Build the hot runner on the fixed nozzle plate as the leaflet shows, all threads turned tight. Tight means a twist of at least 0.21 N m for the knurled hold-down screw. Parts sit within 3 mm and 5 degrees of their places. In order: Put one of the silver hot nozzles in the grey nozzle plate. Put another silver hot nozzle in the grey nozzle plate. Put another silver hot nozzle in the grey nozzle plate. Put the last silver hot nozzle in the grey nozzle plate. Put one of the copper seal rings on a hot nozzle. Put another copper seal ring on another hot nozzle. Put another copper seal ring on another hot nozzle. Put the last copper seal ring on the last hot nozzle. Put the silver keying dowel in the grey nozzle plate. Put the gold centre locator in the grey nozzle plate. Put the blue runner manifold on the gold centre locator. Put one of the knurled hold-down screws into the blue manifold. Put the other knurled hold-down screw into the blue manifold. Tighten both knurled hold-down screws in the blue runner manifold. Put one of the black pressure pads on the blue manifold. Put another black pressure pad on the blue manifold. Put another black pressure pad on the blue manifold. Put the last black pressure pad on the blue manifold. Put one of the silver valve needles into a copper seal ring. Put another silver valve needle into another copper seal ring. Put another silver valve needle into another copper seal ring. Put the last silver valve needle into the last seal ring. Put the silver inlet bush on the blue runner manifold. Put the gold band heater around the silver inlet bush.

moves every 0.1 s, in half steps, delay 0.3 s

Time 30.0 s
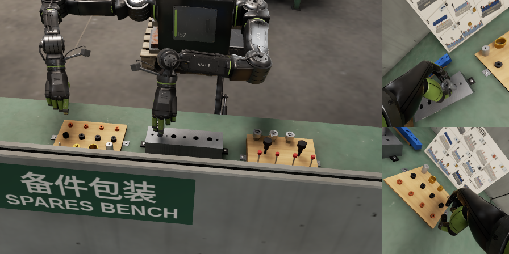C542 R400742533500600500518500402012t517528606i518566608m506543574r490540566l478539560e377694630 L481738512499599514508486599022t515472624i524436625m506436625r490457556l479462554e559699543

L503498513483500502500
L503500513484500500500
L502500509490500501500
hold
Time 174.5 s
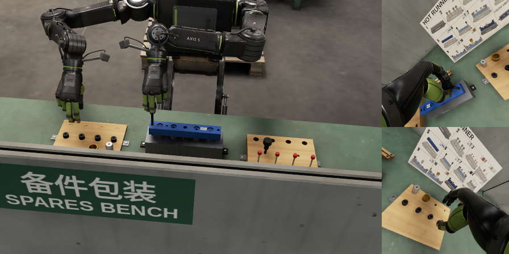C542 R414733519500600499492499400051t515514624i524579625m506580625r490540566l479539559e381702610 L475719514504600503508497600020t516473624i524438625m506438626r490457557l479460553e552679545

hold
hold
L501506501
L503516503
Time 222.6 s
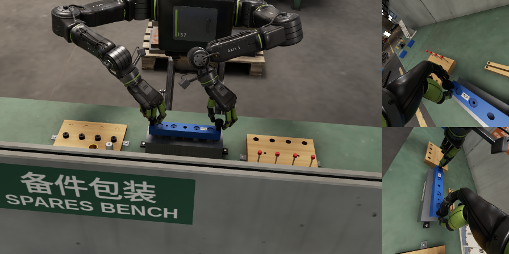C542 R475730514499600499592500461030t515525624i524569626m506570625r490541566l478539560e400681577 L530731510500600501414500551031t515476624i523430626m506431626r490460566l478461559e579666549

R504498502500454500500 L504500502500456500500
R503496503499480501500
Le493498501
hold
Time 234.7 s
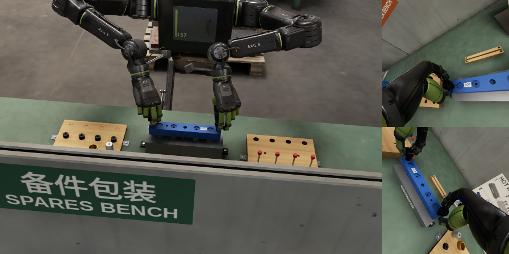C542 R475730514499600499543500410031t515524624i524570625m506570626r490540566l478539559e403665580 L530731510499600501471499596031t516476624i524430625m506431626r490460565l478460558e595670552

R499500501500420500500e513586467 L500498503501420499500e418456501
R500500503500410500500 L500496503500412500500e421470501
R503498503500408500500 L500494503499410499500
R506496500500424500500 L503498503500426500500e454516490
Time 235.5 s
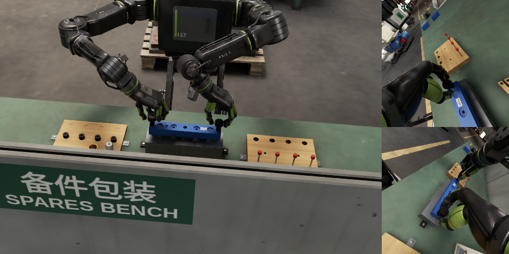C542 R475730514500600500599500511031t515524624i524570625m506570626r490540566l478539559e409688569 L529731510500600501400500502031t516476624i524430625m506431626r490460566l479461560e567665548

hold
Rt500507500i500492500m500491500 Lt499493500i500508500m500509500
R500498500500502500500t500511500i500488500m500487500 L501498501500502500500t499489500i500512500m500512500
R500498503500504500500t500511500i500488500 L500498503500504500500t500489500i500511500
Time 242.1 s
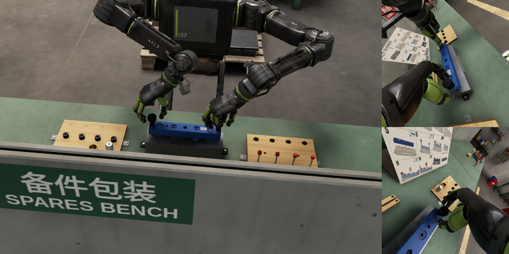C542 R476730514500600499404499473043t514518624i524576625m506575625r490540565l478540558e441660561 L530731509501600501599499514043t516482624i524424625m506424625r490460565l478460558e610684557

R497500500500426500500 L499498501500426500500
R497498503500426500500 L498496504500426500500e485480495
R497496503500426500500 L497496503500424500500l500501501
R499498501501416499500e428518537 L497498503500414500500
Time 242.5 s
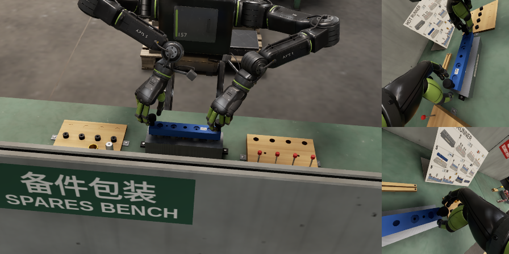C542 R475731514499600499437499422042t515518624i524576625m506575625r490540566l479539559e429657567 L530731510501600501573499568042t515482624i524425626m506424625r490460566l478460559e614674562

R499498501501404499500 L499498501500402500500
R497498503499406499500e439518540 L497496503500404500500
R497498503499418499500 L497496503500416500500
R499496501500424500500 L500498503501424499500
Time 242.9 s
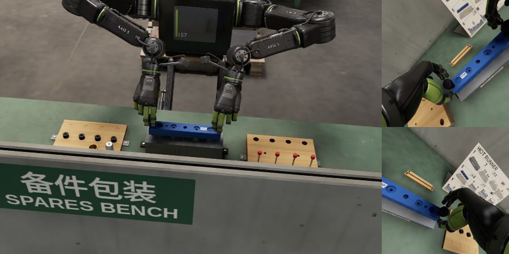C542 R475730514499600500494500400043t515518624i524576625m506575625r490540566l479539559e414659573 L530731510500600501520499598042t515482624i524425626m506424625r490460566l478461560e609669560

R500498500501432499500 L500500503501432499500
R500498500501442499500 L500500503501440499500e440494481
R500498503499462499500 L500498503501462499500
hold
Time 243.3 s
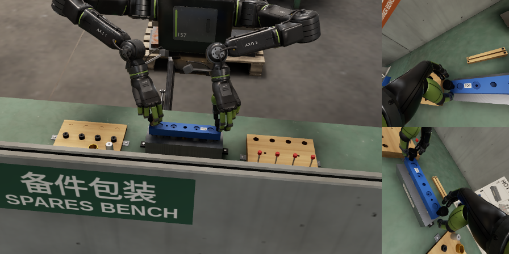C542 R475730514499600499548500412043t515518624i524576625m506575625r490540566l479539559e404664580 L530731510499600501465499594042t515482624i524425625m506424625r490460566l478461560e595666553

L501498504500498500500
R504496502
hold
Rt500503500i500497500m500497500 Lt500497500i500504500m500503500
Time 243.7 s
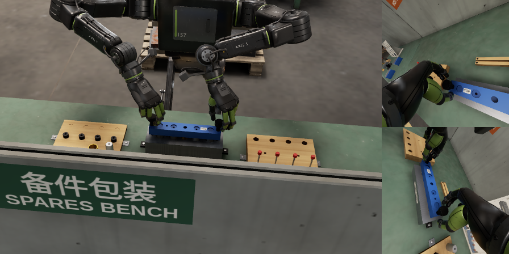C542 R474730514500600499571499429043t515518624i524576625m506575625r490540566l479539559e401669580 L530731510500600501440499580042t515482624i524425626m506424625r490460566l478461560e587665551

R501500501t500512500i500488500m500488500 Lt500488500i500512500m500511500
Li500512500m500511500
R504498502501502501500t500511500i500488500m500488500 Lt500489500i500513500m500512500
Rt500510500i500494500m500495500 Lt500493500i500504500m500510500
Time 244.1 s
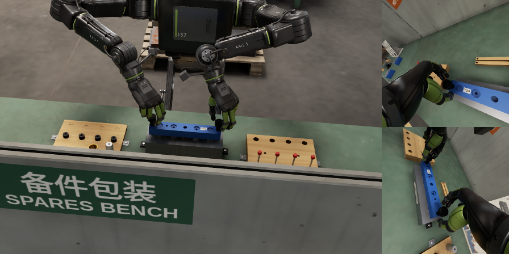C542 R475730514500600499571499429042t515518624i524575625m506575625r490540566l479539559e401669580 L530731510500600501440499580041t515481624i524425626m506425625r490460566l478461560e586665551

Rt502511497i499495498m500495498r500500499 L503498503500502500500t501488497i499507498m500504498r500500499l501500499
R500498503500502500500t504527489i497489495m499489494r500500497l500501498 Lt502472489i497513494m500510494r500500497l501500497
R500500503500504500500t506539480i496482492m499482490l501500497 L500500503500506500500t504460480i496520491m499516490
R501498501500510500500r500500497 L501498501500510500500t503467485i497518493m499514493r500500497
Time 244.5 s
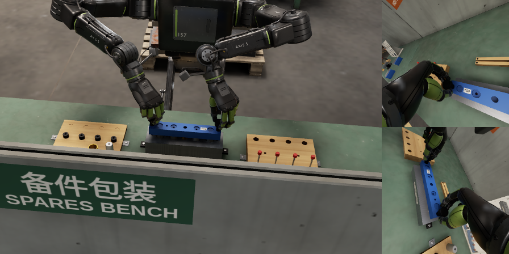C542 R475730514500600500570500429022t514527625i525564626m506564626r490540566l479539559e402669580 L530731510500600501440499580022t516473625i524436626m506436627r490460566l478461560e586665551

R501496501499522501500t507539481i497479492m499479490r500500497l501500498e510476502 L503498500500522500500t503465483i497521492m499516492r500500497l501500497
R500496500499538501500r500500497l500500498 L503498500500538500500t503464482i497522491m500517492
R500496500500554500500r500500497l500500498e510484496 L503496500500554500500r500500497
R500496500500568500500m502481491r500500497l500500498 L504496499499566501500t500464482m501515493r500500497l500500498
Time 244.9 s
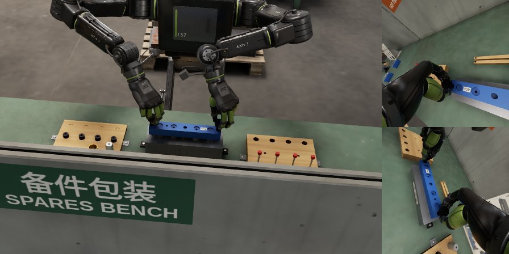C542 R475731514500600500567500426019t513530624i524564625m506564625r490540563l479539557e402669580 L529731510500600501443499582019t517469624i523435625m505436625r490460563l479461557e587665551

R500496500500576500500 L503496497499574501500e566512527
R499496501499582501500t515538482r500501497l500501498 L501496499499580501500t495463482m501512494r500499497l500499498
R496496501499586501500t518538481i495484493m500479489 L499496499499584501500t490464482i499523491
R496496501500588500500 L497494500499586501500
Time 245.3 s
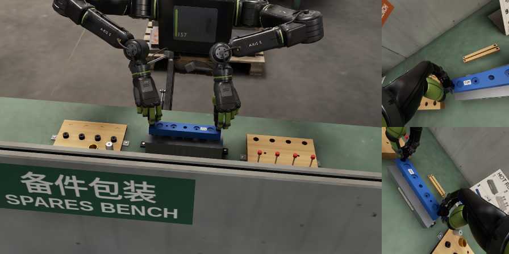C542 R475731514500600500529500404016t507531623i525561624m504564625r490540559l479539554e405664579 L530731510500600501485499599017t524469624i522435625m505440624r490460559l479461554e597667554

R493496504500586500500t525537482i496487494m499476488r500501499l500501499e572480463 L494494502499586501500t482466483i499524491m500507496r499499499l500499499e541520522
R491494505501584501500t529536482e574482466 L493494504499582501500t478468483i498525490m500505496
R490492506501584501500e573490468 L491492505500580500500
R490492509501582501500t534532485i497493497r499501499l500501499e570498470 L491492505500580500500t476471485i498526489m501501498r500499499l500499499e507546493
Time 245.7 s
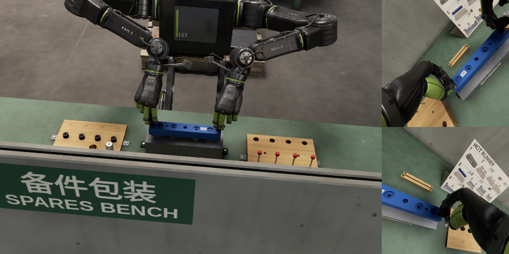C542 R477731513500600499468499405011t497535620i524555623m505565625r490541557l479540552e416659572 L531732509501600501545499589010t534465622i522435625m506445622r491459557l479460552e611672560

R491492511503584500500e568504472 L493490507500580503500t485470486i499527491m500507496e498560486
R491490511504588502500t524524492i497496498m503481492r499501499e566512471 L494490508501584501500
R489490512504586502500t523522492e560518474 L492490509500584500500
R488492513503572500500t523520494i498499499m502479492e549512483 L492490509501568501500t482479490i505525491m501500499r500499500
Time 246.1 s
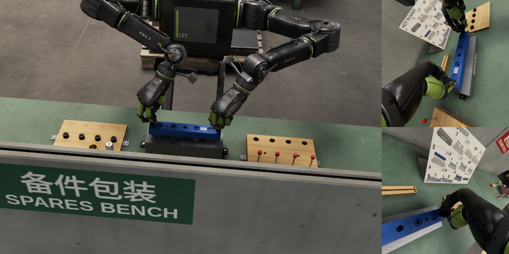C542 R477731512500600497422499438004t493539618i524551622m502566625r490542556l478541551e430657566 L531732509501600501587499550000t538458619i519434625m505451620r490458556l478459551e614677561

R490490516504552499500t525516496m500480492r500501500e537504491 L495490510503548500500t481485494i506523493m501497501
R492488518504528499500t525514498i499503501m499481493 L496488511503528497500t479490497i505521493m501493503
R493488519504512499500t525514498i500505501 Lt477495500i500519494m501490505
Rt525513498 Lt476500502i498516495m501488506
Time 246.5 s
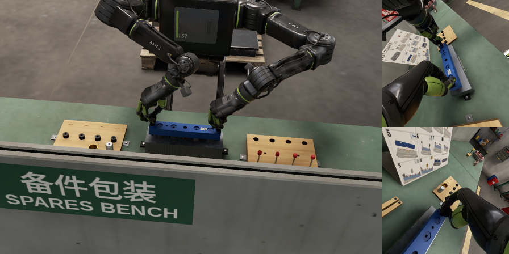C542 R476731511499600497401499486001t490542616i522546620m507568626r489542556l478542551e442660561 L530732508499600500600501500000t541451617i520434626m505457617r490458556l478458551e610686557

Rm498482494 Lt476504504i498514496m501486506
R493488519504506499500t525512499i500506502 L498488513501504499500t475508505i499512497m501484507
R492490521504518499500t523515497 L498490513501514499500t475509505i499512497
R490490519503526497500t523517496i500504501m497480492 L498490513503524497500i499511497
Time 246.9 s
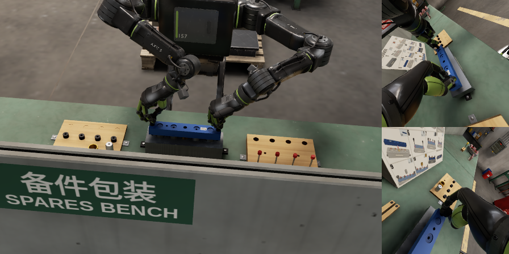C542 R476731511499600497400499493002t491540617i522546620m508569626r490543556l478542551e445659561 L530732508499600500600501492000t542451617i524434627m505458617r490457556l478458551e608686556

R492490521503524497500 L499490514502524496500m501483507
R492490521503520497500 L499490514500520497500i498512497m501483507
Rm497479492 Lt475508505i498513496m501484507
R493490522501508499500t523518496i500505502 Lt475506505i498514496m501485507
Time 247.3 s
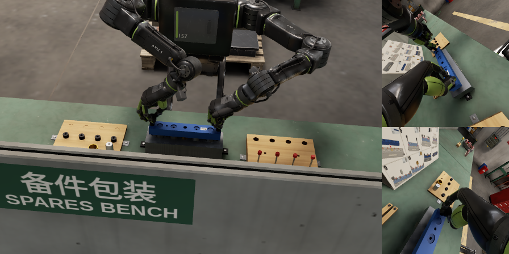C542 R476731511499600498400499502004t493539618i522546620m509570627r490543556l478542551e446660560 L530732508499600501599501485000t542451617i525433627m505458617r490457556l478458551e607687554

Lt476506505i498515496
Lt476505505m501486507
R493490522503508497500 L501490513501508499500
R493490522503518497500t523516496 L499490514501518499500t475507505m501485507
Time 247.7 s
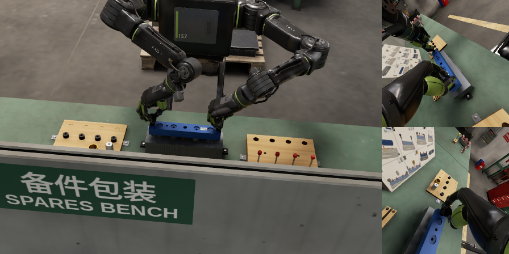C542 R476731511499600498400499508003t492540618i522545619m509570627r490543556l478542551e447661560 L530732508500600501598501478000t542450616i524433627m505458616r490457556l478458551e605687554

R493490522503526497500 L499490514500526497500t475508505i499514496
R496490522503526497500 L499490514500524497500t475510506i499513497m501484507
R496490522503520497500 L501490513500520497500t475511506m501483507
R497490524503512497500t524514498i501508503m497480493 Li499512497
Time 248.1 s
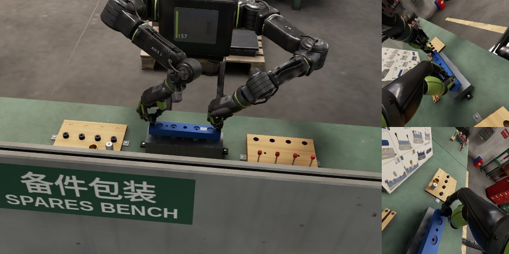C542 R476731511499600498401499515002t492540617i521544619m509570626r490543556l478542551e447662559 L530732508499600501596501472000t542448616i524433627m505459616r490457556l478458551e604688553

Lt474512507m501482508
Lt474513507
hold
Rt516510499i501506502m497486495 Lt477514507i499511497
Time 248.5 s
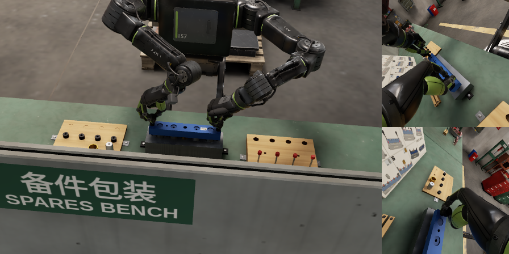C542 R476731511498600498403499524000t491541617i521543619m509570627r490543556l478542551e448663559 L529732508500600501593501463000t542448615i524433627m505459616r490457556l478458551e602688552

Rt505503501i500502501m499496499 Lt476518508i499506498r500501502l500501501
Rt500499500i500501500m500501500 Lt475527509i500497499m501470509r500502506l501502505
Rt500496501i501504501m501503500 Lt474533509i500492499m501471509l501503506
R497490524503500497500t502492501i501508501m500504499 L499490514501502499500t474529505i500493498m501471508l501501507
R496490522503498497500t513478505i504525504m499512498r500500503l500499501 L496496517500500497500t488514500m502473504r500500502
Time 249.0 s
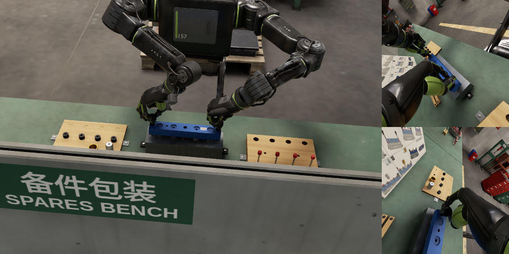C542 R476731511499600498403499524001t490541617i521543619m509571627r490543556l478542551e448663559 L529732508500600501593501463000t542449616i524433627m505459616r490458557l478459551e602688552

R493492522504496499500t516481506i502528505r500498506l501498505 L499498508499496499500t497504500m501485501r500500502
R493492522503492500500t517486505i502535506m497506499r501496505l500498504 L500498506499490499500i499500500m500495500r500500502
R490496522503484500500t513495503i501539505m498496500r500498505l501499506 L498500504500482497500i500501501m500503500r500500502l500500501
R486498523506464500500i501541503m498492500r500501503 L497498505500462497500t501499500m500505500r500500502
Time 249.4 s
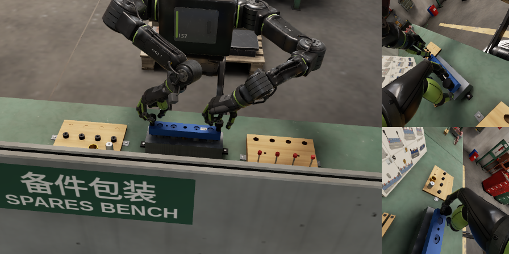C542 R477731511500600498403500523022t497528620i523550619m509580626r490543557l478541551e448663558 L530731509500600501593501464045t514483624i524424625m506424625r490459563l479461559e602688552

R494500511503442497500t505499501i498513500r500501504l501499504e477480513 L497496503500442500500m500503500e538488522
R500500500501424499500t503500500i499491501r500500502l500500502e468476518 L503500497500424500500r500501501
R503502495500414500500i499484501 L504500496500414500500e543462534
R501500499500416500500t501500500i500488501m500499500r500499501 L503498500499414501500
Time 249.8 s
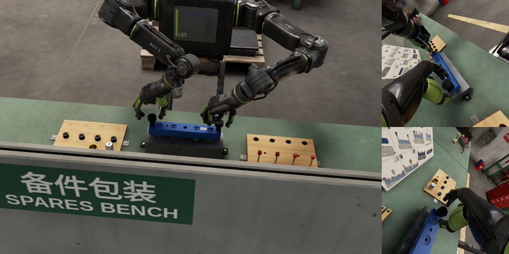C542 R475730514499600499400499508050t512519624i525588625m507579625r490540563l479540557e445661560 L529731510501600501598499479044t515483625i524425626m507423625r490459565l479461560e605688553

R497498503500420500500i500494500 L498496504499420501500
R497498505501424499500 L497496505500424500500e503458513
R496498504501426499500e440498529 L496496504500426500500
R497498503500426500500 L497498503500426500500e488492492
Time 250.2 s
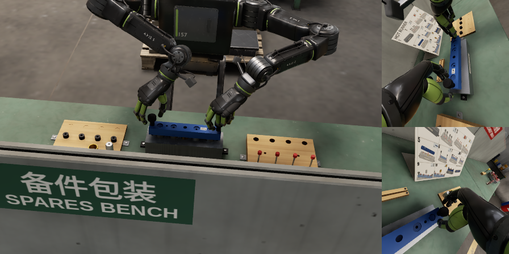C542 R476730514499600499418499443043t515518624i523577625m506576625r490540566l478539559e436656564 L530731509501600501589499546043t515482625i524425626m506425625r490460566l479461560e614680560

R499498501500428500500 L500498503500426500500e483524481
R499498501500436500500 L500498500500434500500
R499498501499450499500 L500496500500448500500
R500496503499474499500 L499496501500472500500
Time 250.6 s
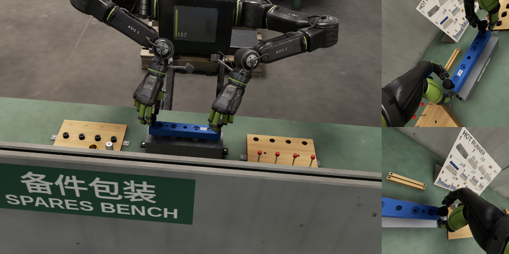C542 R475730514499600500462499407042t515518624i523575625m506575625r490540566l478539559e422656570 L530731510500600501551499586043t515482625i524425626m506425625r490460566l479461560e613674561

R500498503
hold
hold
L500498503
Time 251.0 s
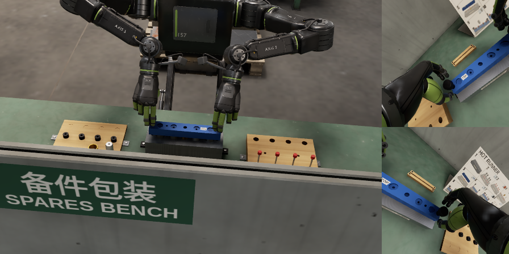C542 R475730514499600499491499400042t515518624i523575625m506575625r490540566l478539559e413659575 L530731510500600501522499598043t515482625i524425626m506425625r490460566l479461560e609676558

hold
R497498503 L497498505
L497498505
R498498504
hold
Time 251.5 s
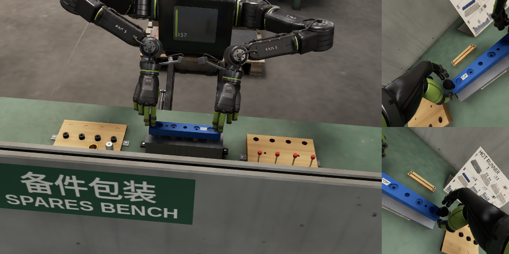C542 R475730514500600499491499400042t515518624i523575625m506575625r490540566l478539559e413659575 L530731510500600501522499597043t515482625i524425626m506425625r490460566l479461560e609676558

hold
Rt500501500i500499500m500499500 Lt500498500i500503500m500502500
Rt500511500i500488500m500488500 L499496501t500488500i500514500m500512500
L497496503t500488500m500512500
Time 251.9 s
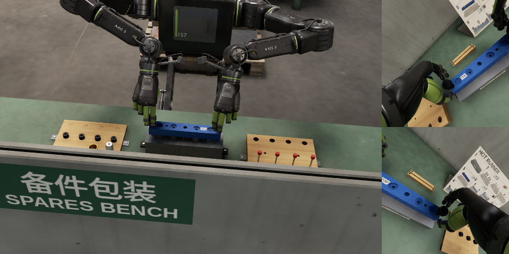C542 R475730514500600499491499400042t515518624i523575625m506575625r490540566l478539559e412659575 L530731510500600501522499597043t515482625i524425626m506425625r490460566l479461560e609676558

Rt500512500i500488500m500488500 Lt500488500i500514500m500513500
Rt500511500i500497500 L499498501500502500500t500490500i500504499m500506500
R501498504501502499500t501506498i499495498m500497498 Lt501492498i499507498m500504498
Rt503522492i498488496m499490495r500500498l501500498 L500500503500502500500t503475490i497513494m499510494r500499498l500500498
R500500503500506500500t504533484i497480492m499483491r500500497 L500500503500506500500t505463482i496520491m499517490r500500497
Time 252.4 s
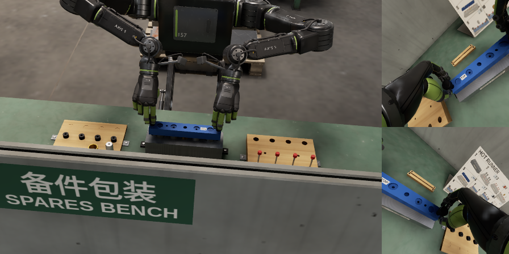C542 R475730514500600499491499400024t515527624i524566626m506565626r490540566l478539559e412659575 L529731510500600501522499597023t515473625i524436626m506435626r490460566l479461560e608676558

R500498503499512501500t505535483i497478492m499481491l501500497 L500498503500512500500t505463482m499517491l501500497
R501496501500528500500t505535483r500500497 L500496503500526500500t505461481i496521491m499518491r500500497
R501496501500544500500t506537482i496477491m499480491r500500497l500500498e541484480 L500496503500544500500r500500497l501499498
R500496503500562500500l500500498 L500496503499562501500i496522491l500500498
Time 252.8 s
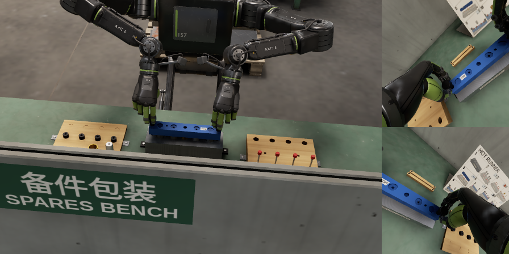C542 R475730514500600500488500401019t515530624i524565626m506564625r490540564l479539558e413659575 L529731510500600501525499597019t515471624i524438625m506437625r490460564l479461558e609676558

R497496503500574500500t510537482m500479490r500500497l500500498 L500496503499574501500r500500497l500500498
R496496504501582501500e571494469 L497496503500580500500t498463481i497524490m501515492l500500498
R494496505501584501500t517537482i497480492r500501497l500501498 L496496504500582500500t494463482i497525490m501513493r500499497l500499498
R498494507500584500500 L496496504499586501500t490464483l500499498e488550484
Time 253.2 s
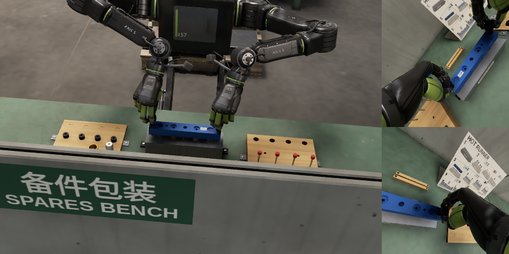C542 R476731514500600499458499409017t508531623i523563625m503564625r490540561l479540555e421657571 L530731510500600501554499584017t520470624i523437626m504439624r490460561l479460556e613678560

R500494506500588500500t522536482r500501498l500501498 L495494507499590501500t486466483m501511494l500499498
R499494508501580501500t525535483m497478489r500501498l500501498 L497494505499580501500t484467483i491520491r499499498l500499498
R501492510503562500500t530534483i496485494 L495494507500564500500t480470485
R501492513501540499500t522533487i496484494m497478491r499501499l500501499 L497492508500542500500t487470486i491522492m501511494r499499499
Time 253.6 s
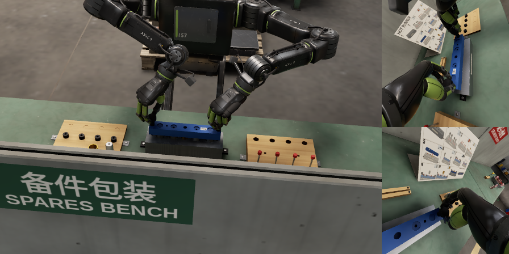C542 R475731513500600499414499449013t501534621i524560624m508563625r490540558l479540553e435657564 L530731509501600502592499539010t530466622i530440625m504442623r491459558l479459553e614685560

Rt522531488r499502499 L498492510t487474488m501509495r500498499
R504492504501506499500t519529488i497482493m498482492 Lt485476490i494522493m501508496
Rt519525491i497484494m496483493 Lt484478492m501506496
R505492503503502497500t518520494i497487495m496486494 Lt483482494i495519494m501504497
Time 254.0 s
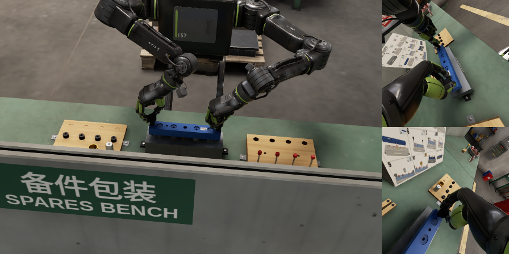C542 R474731514499600498400499492008t498537620i524559625m507561624r490541556l478541551e443660561 L529732509500600501600500494003t535460620i527437626m504447622r490459556l478458551e608691555

R505492503502508496500t518516496i496490496m497488495e511502498 L499494511501510499500t482487496i495517495m501502498
R505492503502518496500t517514497i496491497e516504497 L499494511501522499500t481491498i495515496m502500499
R505492503500522497500t517512498m498489496 L499494511502524496500t480494499i496514496m502498500
R505492503501520499500t517511498i496492497m498490496 L499494511502520496500t479497500i497513496m502497500
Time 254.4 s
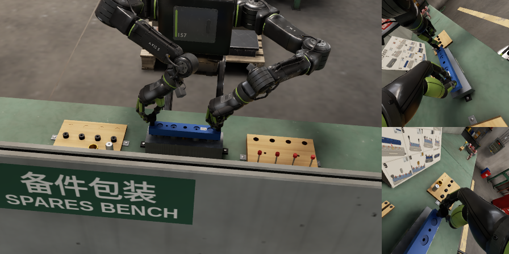C542 R474731514498600499400498495007t498538620i526559625m508561625r490543556l478542551e443660560 L529731509499600500600501493002t537460621i526438627m504448623r490457556l478458551e608691555

R506492500500512497500 L499494511503514497500t478498501i498512496m502496500
Rt515509499 Lt478500502m502495501
R504492496500502497500t515510498 L501492513501506499500
Rt515512497i497488496 Lt478498501
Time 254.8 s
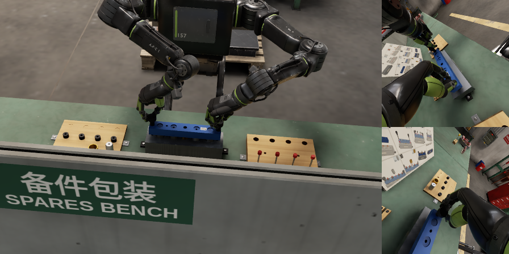C542 R474731515498600499400498508005t500539621i525560626m506558625r490543556l478542551e446661560 L529732509500600500598500480002t539460620i525437627m504449623r490457556l478458551e605692553

Lt478499501
R506492498499508499500 L501494513503512497500
R504492496499518499500 L501494513503522497500
R506492495499522499500 L501494513501526499500
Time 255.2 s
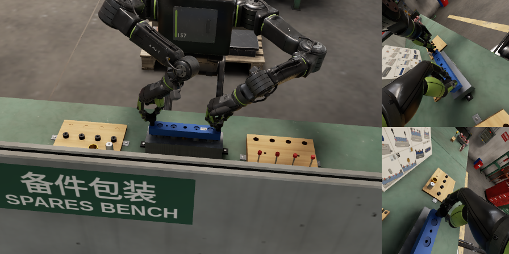C542 R474731515499600500401499510005t500539621i525561626m506557625r490543556l478542551e446661560 L529732509499600500598501478002t539460621i526436627m505449623r490457556l478458551e604692553

R506492495497520497500 L502492514501522499500
R506492498497512497500 L503494513501516499500t478497500
Lt478496500i497513496m501494501
Rt517509499i498490497
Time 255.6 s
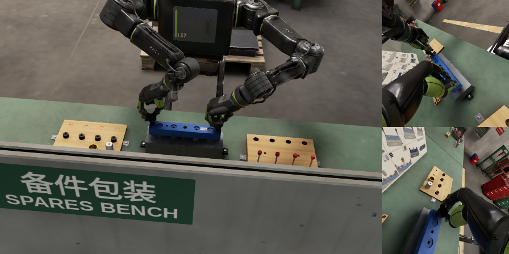C542 R474731515498600500402498521004t499540620i524561626m506558625r490543556l478542551e447663559 L529732509499600500595501468003t538461621i525436627m505450622r490457556l478458551e602692551

hold
Rt514509498 Lt482496500i498514496m501494501
Rt513506499i498492497m500495497r500500501l500500501 Lt484498501i498511497m501492502r500500501
Rt512495502i499501499m501504500r500499502l501498504 Lt483507503i499502499m501485503r500503503l500500503
Rt511484504i500510500m501513501r500498506l501498506 Lt481517504i500493499m501477504r500503506l501502506
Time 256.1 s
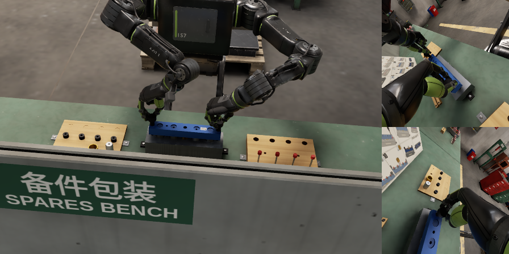C542 R474731515499600500403499526004t500541620i525561626m506558625r490543556l478542551e448663559 L529732509499600500593501463002t539460621i525436627m505451622r490457556l478458551e601693551

R504492496t510480504i499513500m500515501r500498509l501498507 Lt481521504i500490498m501479503r500502509l501502507
Rt511481503i499512499m500514500 Lt483518502i499492498m501477503
Rt508490501i499506500m500507500l500499503 Lt490508500m502485501l500501503
Rt505497501i499502500m500502500 L499498501500500497500t494502500i500499500m501494500r500500502
Rt502501500i500499500m500499500 Lm500499500
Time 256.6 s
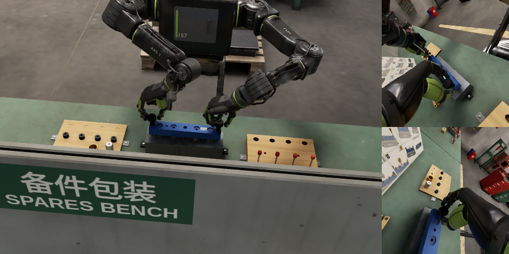C542 R476730514499600499403499526032t509525624i525571626m506571626r490540563l479540558e448663559 L530731510499600501592501462032t522477624i524428625m505432625r490460563l479460557e601692551

Lm500503500
Ri500499500 Lt500499500
hold
hold
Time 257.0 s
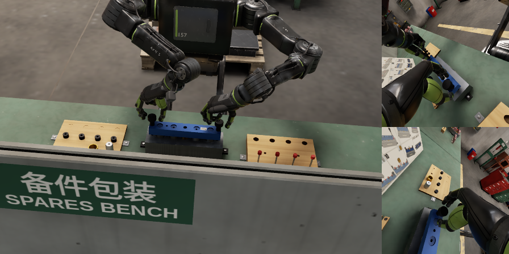C542 R475730514499600499403500526041t515519625i524575625m506575625r490540566l478539559e448663559 L529731510500600501592500461042t515482625i524426625m506424625r490460566l479461559e600692551

R499490501 L499490501
R499478501 L499478501
R494464502 L503464500e497478500
R484456503500498500500 L511456498500498500500
